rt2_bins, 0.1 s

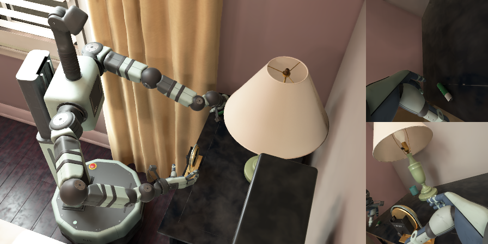R 532 -225 107, 21 94 -26, 98 -22 0, 81, tips 13 -10 103, 18 89 104, 3 90 105, -11 90 102. L 654 187 49, -27 34 -90, -81 -59 2, 61, tips 13 11 103, 13 -89 104, 5 -37 63, -9 -33 56. Camera 642 -1176 1492, -8 65 -75, 99 11 -1

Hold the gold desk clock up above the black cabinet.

0 128 128 128 128 128 128 0 128 128 128 128 128 128 128 128 128 128 128 128 128 128 128 128 128 128 63 128 128 128 128 128 128 128 128 128 128 128 128
